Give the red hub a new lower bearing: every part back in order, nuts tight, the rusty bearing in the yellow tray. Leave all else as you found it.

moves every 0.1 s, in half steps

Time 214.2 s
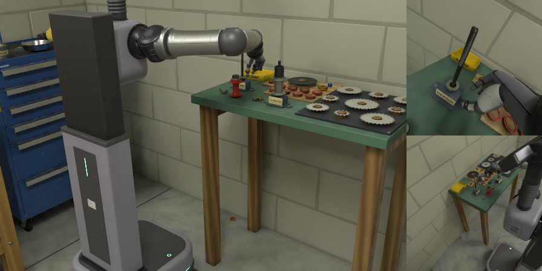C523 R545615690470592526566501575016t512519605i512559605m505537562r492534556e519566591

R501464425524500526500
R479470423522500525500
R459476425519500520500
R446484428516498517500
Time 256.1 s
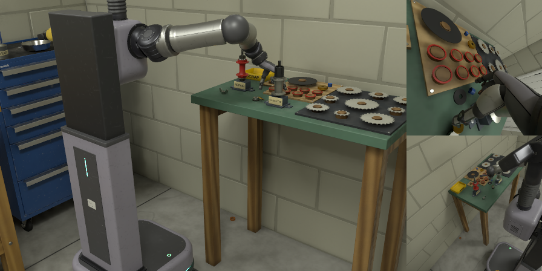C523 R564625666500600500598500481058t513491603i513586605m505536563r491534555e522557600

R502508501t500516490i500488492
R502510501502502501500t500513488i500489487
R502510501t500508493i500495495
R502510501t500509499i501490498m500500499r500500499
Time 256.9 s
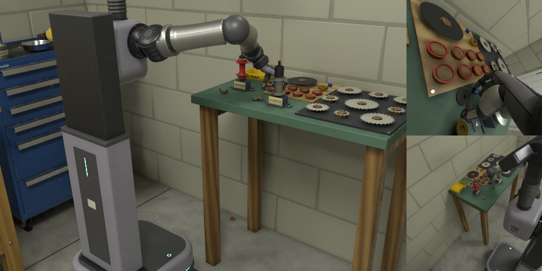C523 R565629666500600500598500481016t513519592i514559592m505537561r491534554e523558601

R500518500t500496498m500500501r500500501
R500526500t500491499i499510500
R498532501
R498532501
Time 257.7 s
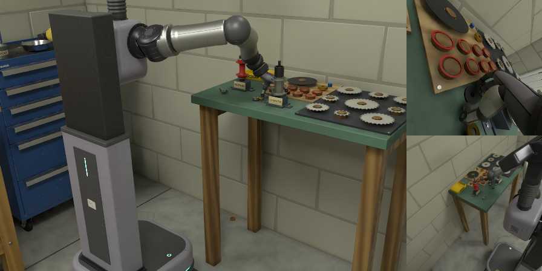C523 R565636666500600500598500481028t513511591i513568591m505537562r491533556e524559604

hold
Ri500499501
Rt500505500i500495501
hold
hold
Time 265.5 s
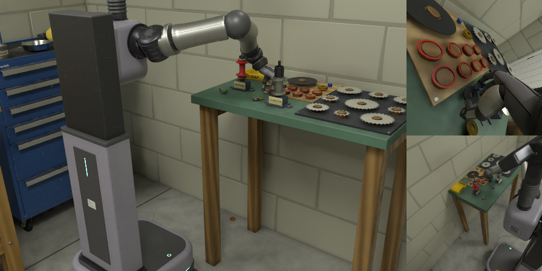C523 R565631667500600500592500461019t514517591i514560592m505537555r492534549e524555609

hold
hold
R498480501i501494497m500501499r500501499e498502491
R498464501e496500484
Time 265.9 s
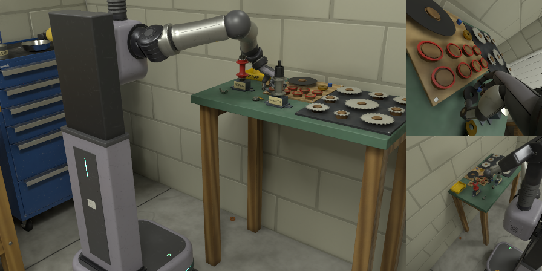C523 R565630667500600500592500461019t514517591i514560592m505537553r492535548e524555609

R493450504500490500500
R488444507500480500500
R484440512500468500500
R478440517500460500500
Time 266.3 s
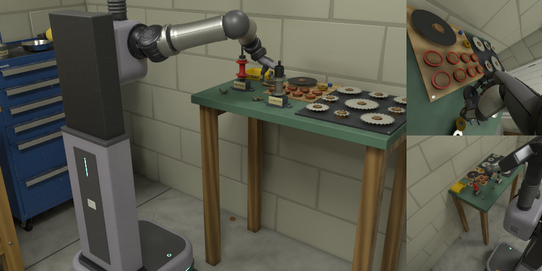C523 R563621668500600500596500473020t514517591i514560592m505538553r492536547e523555604

R476440518500454500500
R475442520500452500500
R475442522500452500500
R474440524500452500500
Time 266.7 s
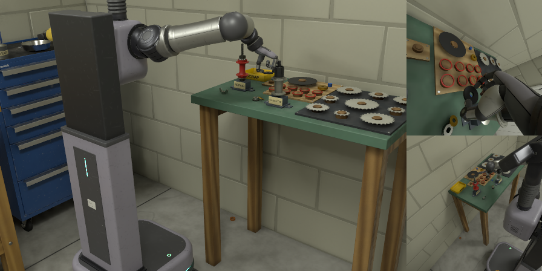C523 R559611671500600500600500501020t514517591i514560592m505538553r492536547e521555598

R473438528500452500500
R470434531500452500500
R468430537501452498500
R467428540500452500500
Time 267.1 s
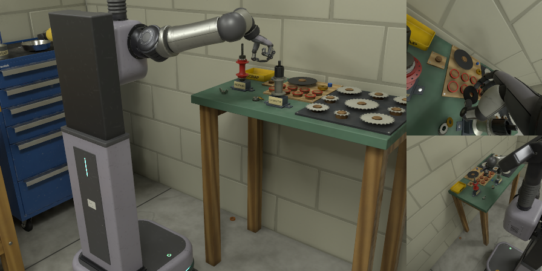C523 R555601676500600500597500525020t514517591i514560592m505538553r492536547e519555595

R466428544500452500500
R466428546500452500500
R465432548500452500500
R462436549500452500500
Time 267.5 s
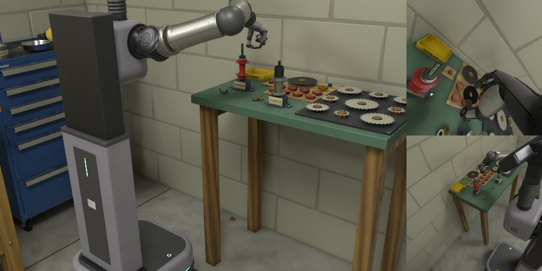C523 R549588684500600500584500554020t514517591i514560592m505538553r492536547e519550596

R458446556500456500500e501472525
R454460564500460500500
R450480569500466500500
R450498569500472500500
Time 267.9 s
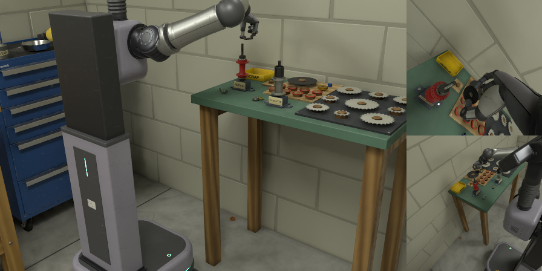C523 R542582695500600499570500572020t514517591i514560592m505538553r492536547e519545602

R458518556502482501500
R470530539
R481526522t499504499r500501500
hold
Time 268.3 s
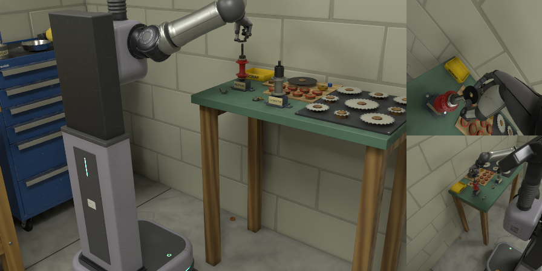C523 R537586701500600500565500576020t514517591i514560592m505538553r492536547e519542607

hold
hold
hold
R500502500
R502504501
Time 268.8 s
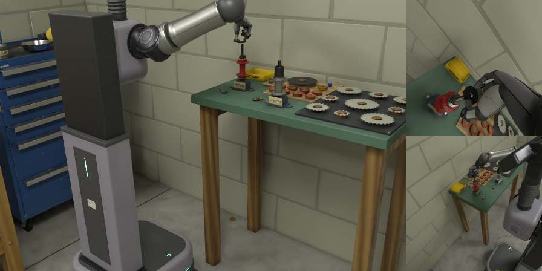C523 R537587701500600500565500576020t514517591i514560592m505538553r492536547e519542608

R500506500
R500506500
R498506499
R498506499
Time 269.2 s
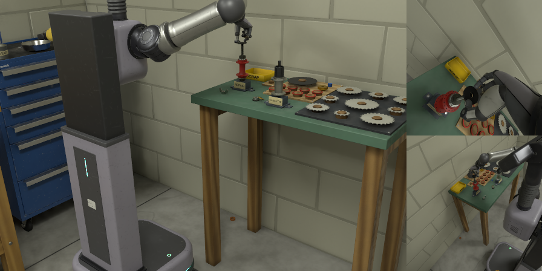C523 R537588701500600500565500576020t514517591i514560592m505538553r492536547e520542608

R498504501
hold
hold
hold
R498502499
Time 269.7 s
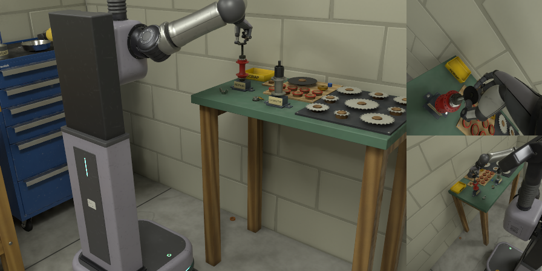C523 R537589701500600500565500576020t514517591i514560592m505538553r492536547e520542608

R498506499
R498510499
R498512501
R498514501
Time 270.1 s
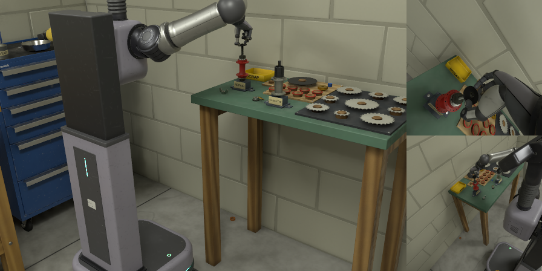C523 R537590701500600500565500576020t514517591i514560592m505538553r492536547e520543608

R498514501
R498514501
R498512501
R498512499
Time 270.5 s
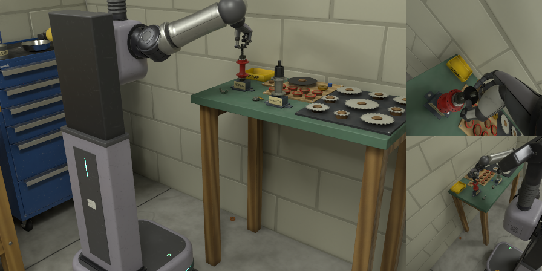C523 R537593701500600500565500576020t514517591i514560592m505538553r492536547e520543608

R498512499
R498514499
R498514501
R498512501
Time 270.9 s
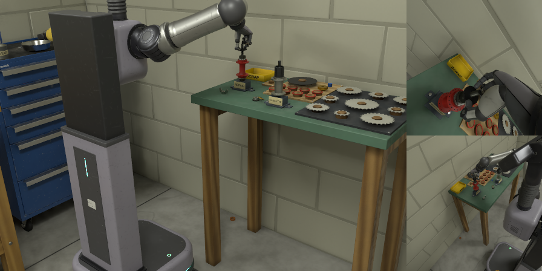C523 R537595701500600501565500576020t514517591i514560592m505538552r492536547e520544608

R498498501
hold
hold
hold
Rt500505498
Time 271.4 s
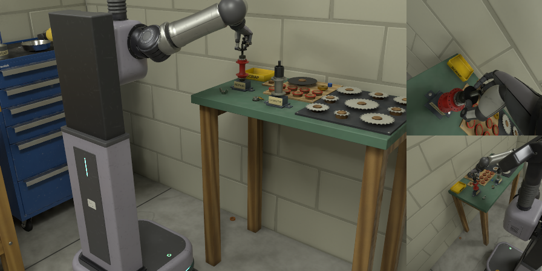C523 R537595701500600500565500576020t514517591i514560592m505538553r492536547e520544608

hold
Rt500504499i500496499
R496504501498500499500t500503499m500500501r500499501
R495508503m500500502
R495510503t500504499
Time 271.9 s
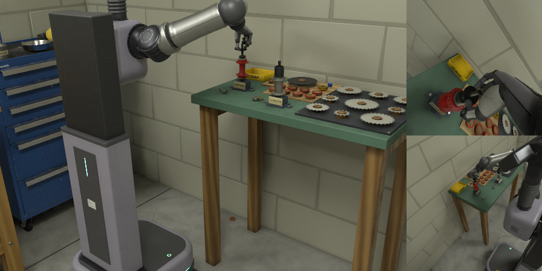C523 R537595701500600500565500576020t514517591i514560592m505538552r492536548e520544608

R495510503t500505498i501495498
R498498501i501494498m500500502
Rm500500501r500500499
Rr500501499
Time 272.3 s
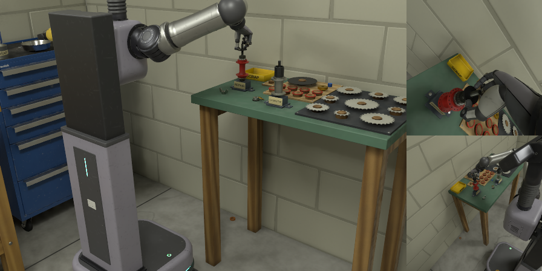C523 R537595701500600500565500576020t514517591i514560592m505538553r492535548e520544608

R498500501
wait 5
Rt500502499i500497499
R496500501500502500500t500501500i500499500
Rt500498500i500502500
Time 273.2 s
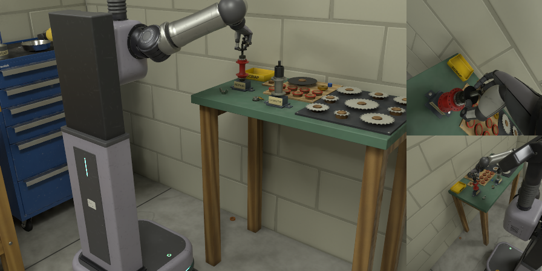C523 R537595701500600500566500576020t514517591i514560592m505538553r492536547e520544608

R498498501500500500500t500497500i500503500
R498494501t499495500i499505500
R501488498
R516486482
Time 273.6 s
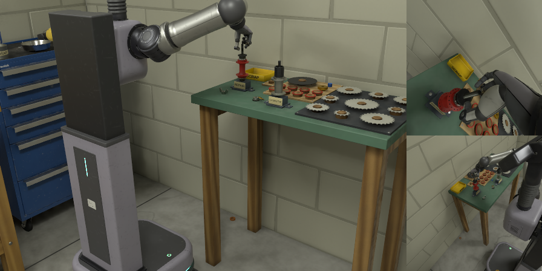C523 R537594701500600500566501576025t514513591i513564592m505538553r492536547e520543608

R534486462i500502500m500499503r500499503
R546494445t500501500m500500505r500499504
R546504434m500500505r500499504
R541524426501500498500m500500505r500499504
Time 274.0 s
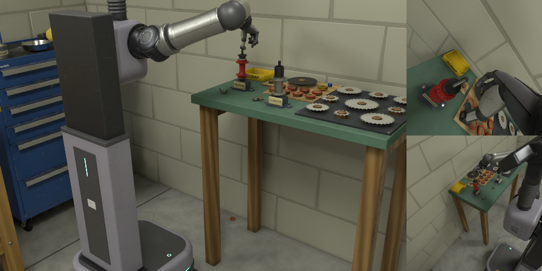C523 R544593693500600500566500576027t513512591i513566592m505538557r492535551e520548601

R532546420m500499504r500499504
R525564416m500499504r500499504
R519572416
R514578417
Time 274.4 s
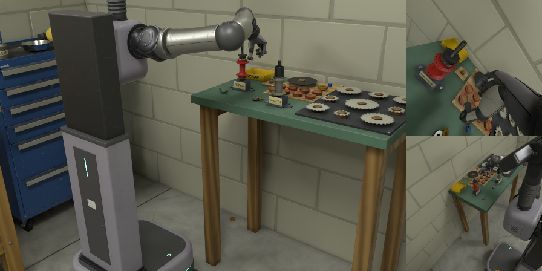C523 R549602679500600500566500576026t513513591i513566592m505536562r492534555e517563588

R511578420
R510578430
R507576442
R505574454
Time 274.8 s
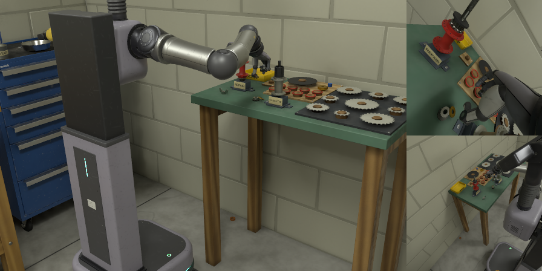C523 R552615667500600500565499576026t513513591i513566592m505536562r492534555e511582579

R504568464
R502546478
R501524490
hold
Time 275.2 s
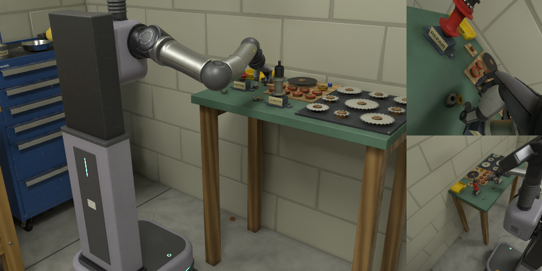C523 R552624662500600500565500576026t513513591i513566592m505536562r492534555e506588576

hold
hold
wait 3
R501514498497500497500
R501532496495500494500
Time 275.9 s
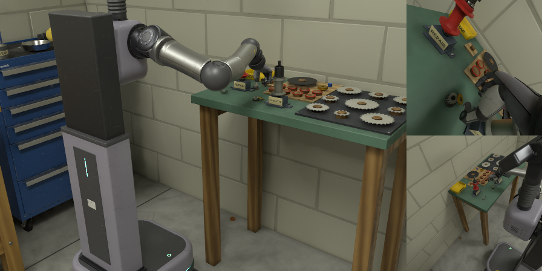C523 R552625662501600500566500576026t513513591i513566592m505536562r492534555e506588576

R502544494493500494500
R504548495492500491500
R503542497
R500538500
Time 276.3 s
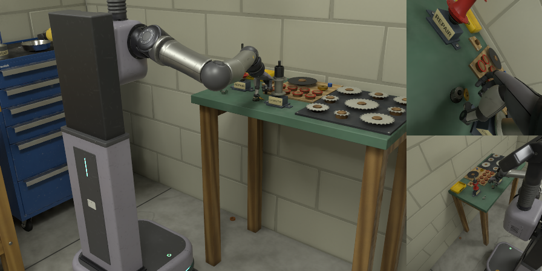C523 R553633661505600496566500576026t513513591i513566592m505536562r492534555e506587576

R498526501
R499516502
R503508505
R508502507
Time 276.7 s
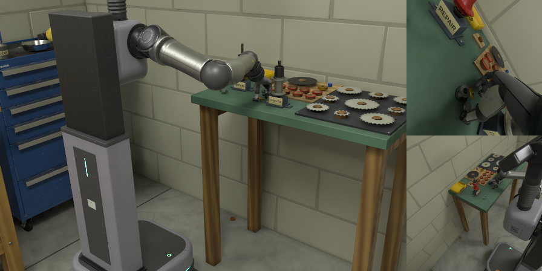C523 R553636661505600496566500576026t513513591i513566591m505536562r492534555e507587576

R510500509t500500499
R512500510
R511500512
R513500512
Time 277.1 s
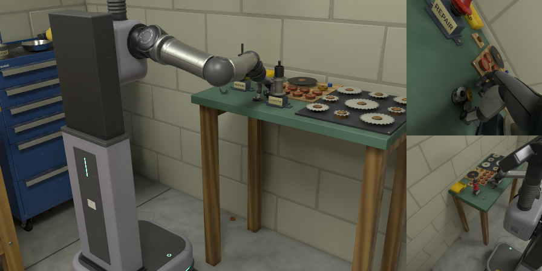C523 R555636662505600496565500576026t513513590i513565591m505536562r492534555e509584578

R513500512
R512500510
R508500507
Ri499501500
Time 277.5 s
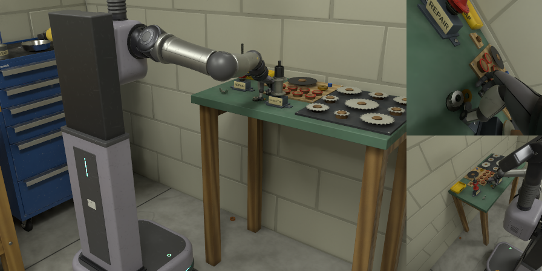C523 R557636664505600496565500576026t513513590i513565591m505536562r492534555e511581580

hold
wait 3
R499502502
Ri499501501
hold
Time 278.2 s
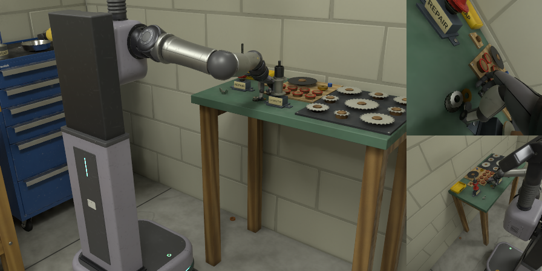C523 R558636664506600496565500576026t513513590i513565591m505536562r492534555e511580580

hold
R493502502498490499500t500502500i500498500
R489502501497480497500t500509499i501490498m500500498r500500498
R484502499495472494500t501518496i503482493m500500497
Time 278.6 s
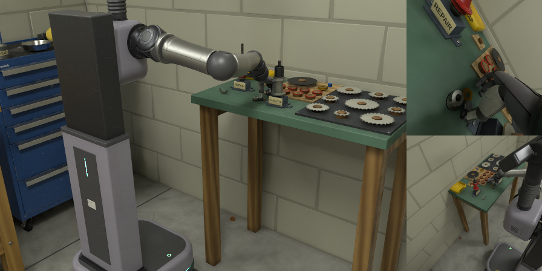C523 R557637664507600495560500580019t513517590i514560590m505537562r492534555e511581580

R482500499496468493500t502522493i504479491r500500497
R484498499496468493500t500495501i499507502m500500502r500500501
R484498499496470493500m500500502
R487500500497478495500
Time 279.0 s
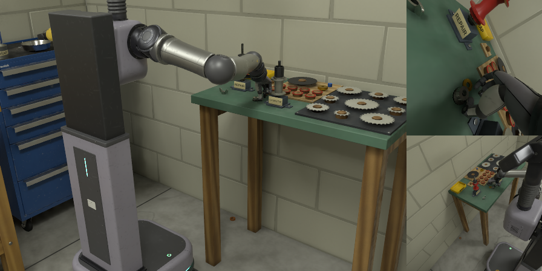C523 R555637663512599494545499589016t513520590i514560590m505536562r492534555e509583578

R494502500i499506502m500500501r500500501
Ri499503501
hold
Ri499503502
hold
Rt500499501
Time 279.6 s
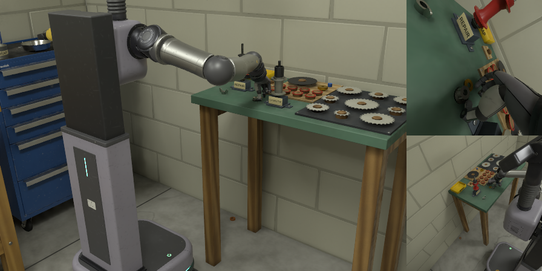C523 R554637663513599495542499591021t513516590i514562591m505536563r492534555e508584577

hold
R499502502i499503502
R499494502
R499488502
R499484502i499503501
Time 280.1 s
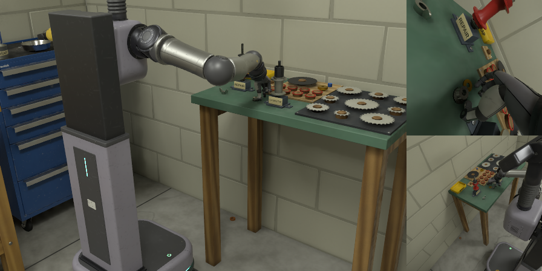C523 R554636663513599495542499591023t513515591i513565593m505536563r492534555e508584577

R497480503499508502500i500500499
R494480505501524504500i500498499
R496480507503538505500
R496482507505544506500t500500499
